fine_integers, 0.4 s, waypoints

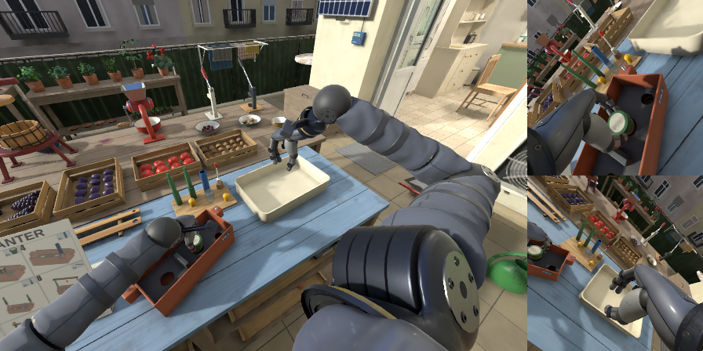R 389 -430 337, 0 0 -100, 99 -10 0, 30, tips 15 24 125, 23 69 125, 6 69 125, -10 40 66, -22 39 59. L 524 -161 98, 0 0 -100, -82 57 1, 42, tips 15 -17 124, 24 -75 125, 6 -75 125, -10 -42 56, -22 -41 51. Base. Head -46 40. Camera 109 -61 681, 53 -55 -65, -72 -69 0
38853,-42973,33730,23312,21030,-21,3011,1467,2415,12474,2327,6914,12533,611,6938,12514,-1017,4036,6612,-2168,3934,5924,52361,-16150,9772,14548,-27812,-77,4222,1535,-1740,12423,2384,-7464,12524,642,-7462,12496,-1013,-4230,5603,-2185,-4147,5083,0,0,0,-8026,7060

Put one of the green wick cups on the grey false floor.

38850,-42940,33754,23308,21029,-23,3066,1473,2417,12478,2331,6918,12531,609,6944,12511,-1026,4018,6559,-2075,3933,5840,52278,-16186,6883,14543,-27812,-65,2729,1620,-3818,12011,2260,-6418,12337,625,-6404,12201,-1061,-4181,5665,-2146,-4148,5079,2,0,-4,-8021,7061
